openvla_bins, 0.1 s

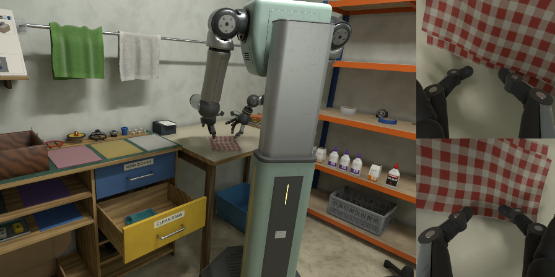R 165 -32 1730, -44 82 37, -31 -52 79, 36, tips 0 -27 145, 23 102 130, 0 26 147, -23 102 129. L 24 -27 1687, 14 81 57, 32 51 -80, 35, tips 0 27 145, 23 -103 129, 0 -26 147, -23 -103 129. Base. Camera 1286, 6 -96 -29

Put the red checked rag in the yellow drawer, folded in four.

128 129 127 125 135 130 72 128 128 128 128 128 128 128 128 128 128 128 128 128 128 129 125 135 129 70 128 128 128 128 128 128 128 128 128 128 128 128 128 128 128
